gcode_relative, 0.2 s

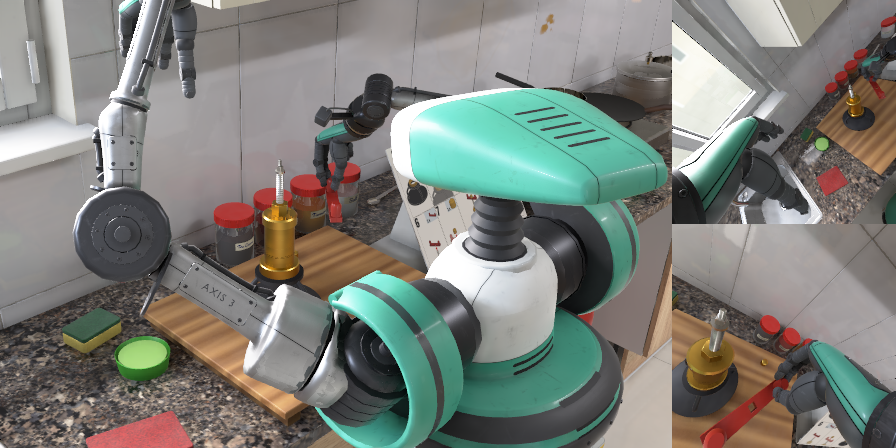R 554 -271 291, -2 3 -100, 98 -18 -2, 10, tips 15 34 124, 23 57 125, 6 61 125, -10 43 56, -22 42 51. L 402 182 633, 0 -1 -100, -96 29 0, 96, tips 15 12 123, 21 -106 124, 4 -106 125, -13 -107 122, -28 -104 102. Base. Camera -456 780 972, 61 -64 -47, -71 -70 4

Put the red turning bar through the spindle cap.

T1 G91 G1 X-1.1 Y19.5 Z50.6 A0.4 B0.0 C-12.4 S0.0
